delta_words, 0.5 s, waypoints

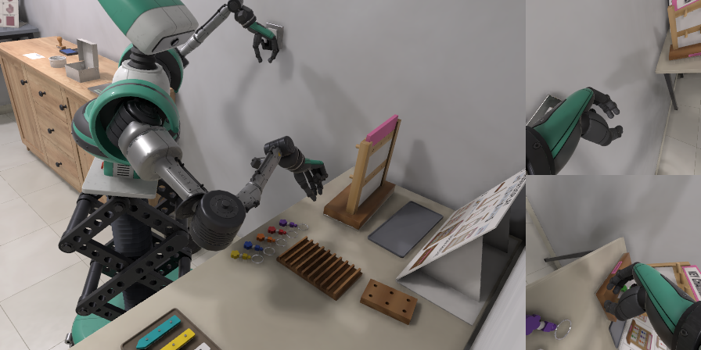R 199 657 989, 48 85 -23, 41 2 91, 19, tips 15 30 124, 24 64 125, 6 64 125, -10 41 66, -21 39 59. L 35 407 1512, 7 100 -2, -99 6 -9, 21, tips 15 -29 124, 24 -65 125, 7 -65 125, -10 -40 66, -22 -39 59. Base. Camera 738, 3 52 85, 100 -6 0

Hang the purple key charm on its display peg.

R left 57 down 23 near 56 tipaway 15 ccw 8 tipleft 34 open 1t500500500m500499500r500500500l499500500 L right 0 tipaway 0 close 1t500500500i500500500m500500500r500500500l500500500 B500500500
